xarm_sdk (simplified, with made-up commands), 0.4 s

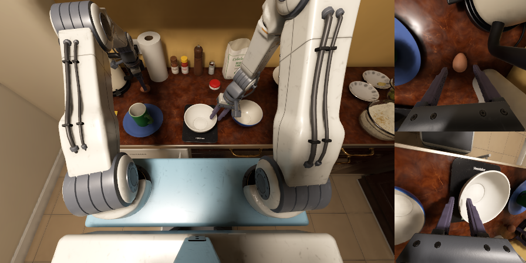R 612 -88 80, 0 30 -95, -1 95 30, 28. L 840 286 65, 12 0 -99, 93 35 11, 62. Camera 224 0 672, 47 0 -88, 0 -100 0
right.set_servo_cartesian([611.8, -87.6, 80.3, 162.3, 0.1, -179.5])
right.set_gripper_position(302)
left.set_servo_cartesian([840.2, 286.1, 65.0, 173.5, 2.5, 110.6])
left.set_gripper_position(659)

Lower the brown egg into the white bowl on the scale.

right.set_servo_cartesian([611.9, -94.7, 100.1, 162.2, 0.0, -179.5])
right.set_gripper_position(535)
left.set_servo_cartesian([841.3, 286.1, 49.8, 173.5, 2.5, 109.6])
left.set_gripper_position(627)
